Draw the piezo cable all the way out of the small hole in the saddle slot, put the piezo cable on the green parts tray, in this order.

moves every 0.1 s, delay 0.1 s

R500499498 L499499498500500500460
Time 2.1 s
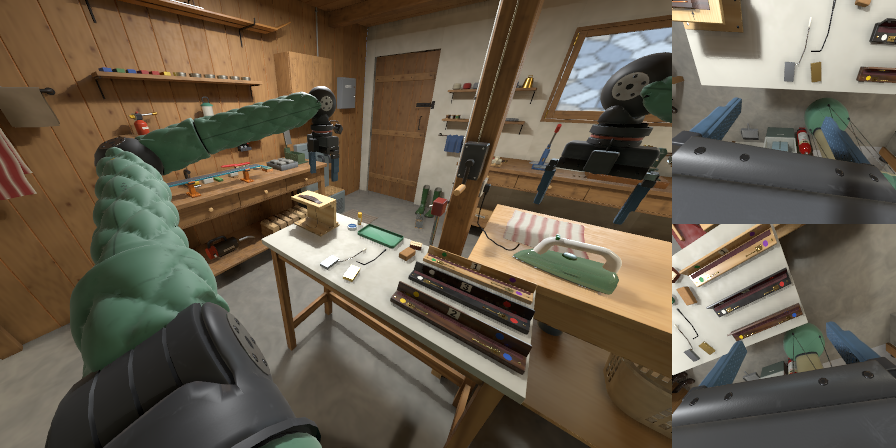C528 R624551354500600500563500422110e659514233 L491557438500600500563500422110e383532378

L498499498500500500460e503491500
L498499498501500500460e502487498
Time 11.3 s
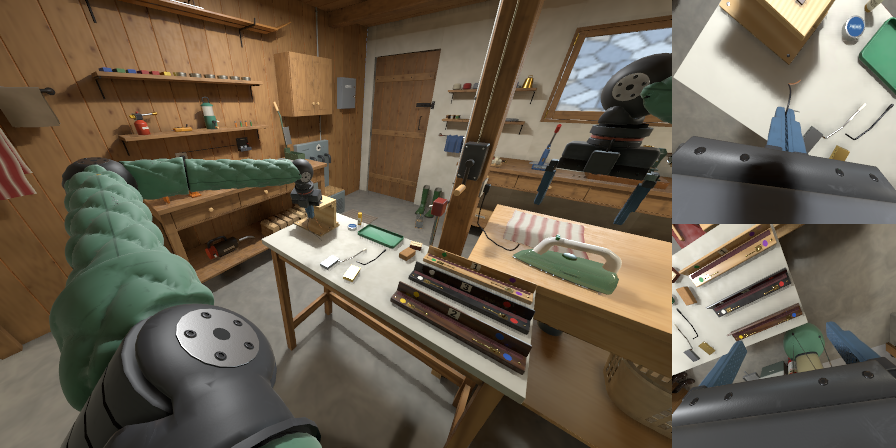C528 R624551354500600500563500422110e659514233 L476608463509595530596500474001e371540369

hold
hold
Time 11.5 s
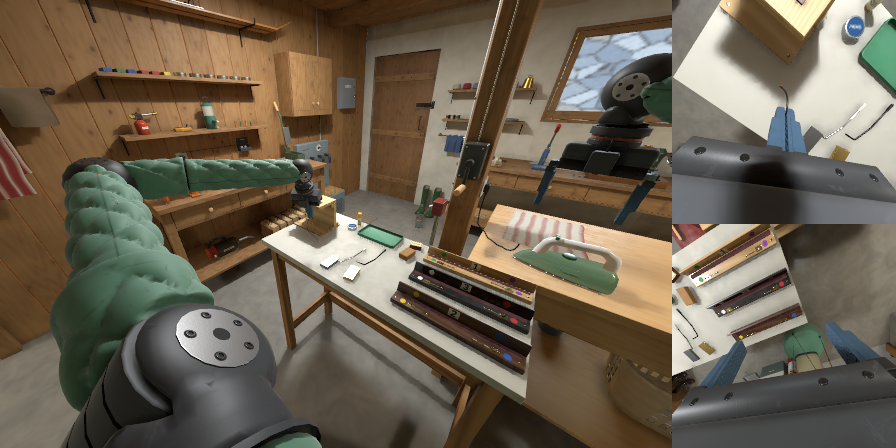C528 R624551354500600500563500422110e659514233 L476608463509595530596500474001e371540369

hold
hold
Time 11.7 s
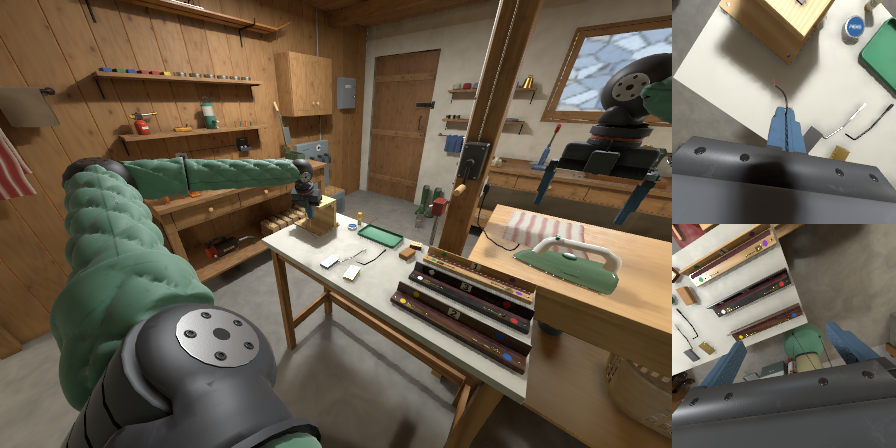C528 R624551354500600500563500422110e659514233 L476608463509595530596500474001e371540369

hold
hold
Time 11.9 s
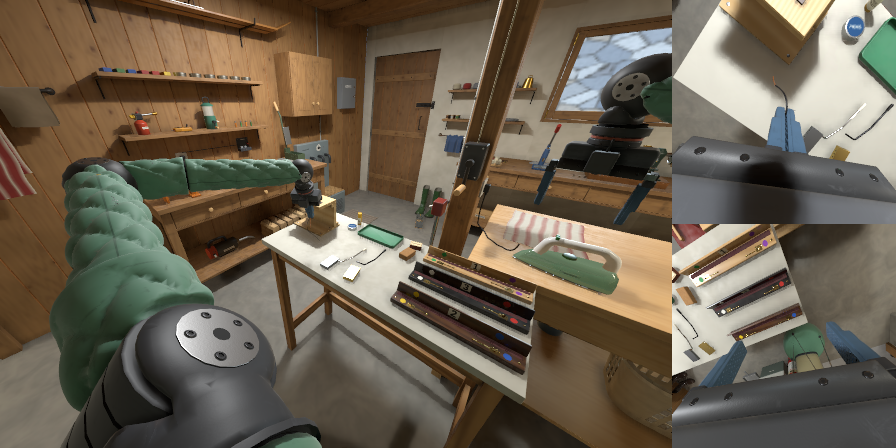C528 R624551354500600500563500422110e659514233 L476608463509595530596500474001e371540369

hold
hold
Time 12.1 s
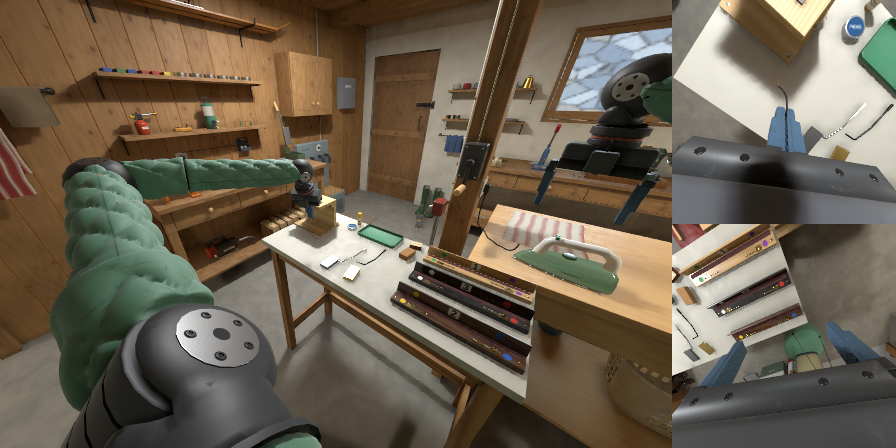C528 R624551354500600500563500422110e659514233 L476608463509595530596500474001e371540369

hold
hold
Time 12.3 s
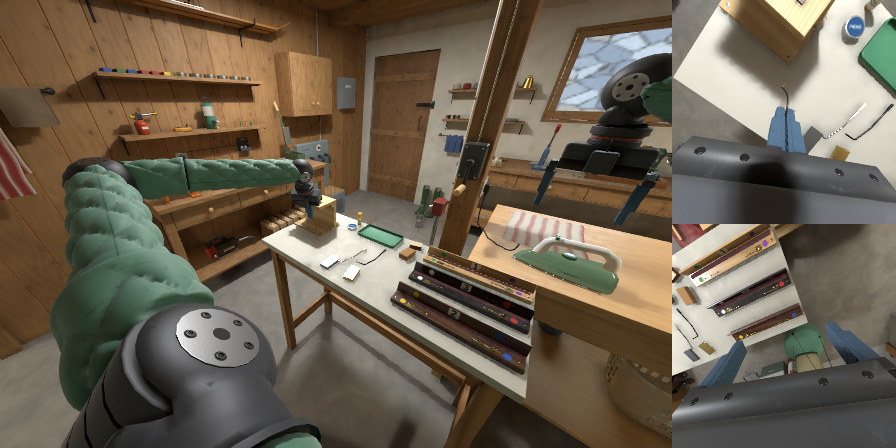C528 R624551354500600500563500422110e659514233 L476608463509595530596500474001e371540369

hold
hold
